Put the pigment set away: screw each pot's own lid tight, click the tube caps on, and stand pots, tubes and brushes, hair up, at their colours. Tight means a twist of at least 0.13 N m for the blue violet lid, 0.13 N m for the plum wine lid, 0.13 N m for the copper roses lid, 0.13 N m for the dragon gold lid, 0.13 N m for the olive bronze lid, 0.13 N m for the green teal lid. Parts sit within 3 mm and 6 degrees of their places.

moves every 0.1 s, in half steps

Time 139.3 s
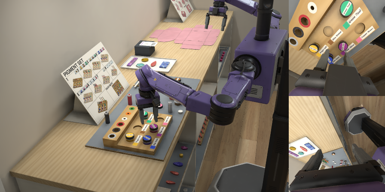C529 R601664735479592468584500446094e685650730 L496697543500600500598500522049e560654493

L532500655500408500500
L532508655500408500500
L530514655500408500500e413498570
L530520655500408500500e414502578
L530528655502408500500e417504589
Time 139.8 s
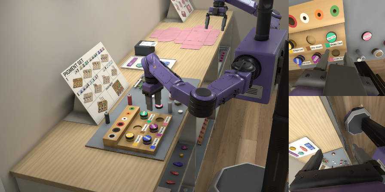C529 R601664735479592468584500446094e685650730 L503698577500600499561501579049e543653505

L531538651502408500500e422502596
L528544634502408500500e435502589
L523548613502408500500e448502580
L516544582502414502500e465500560
L510536556502424502500e477502542
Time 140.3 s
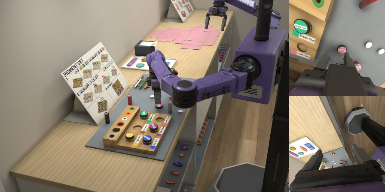C529 R601664735479592468584500446094e685650730 L508706602500600499504501600049e531653522

L505524529502446500500
hold
hold
hold
hold
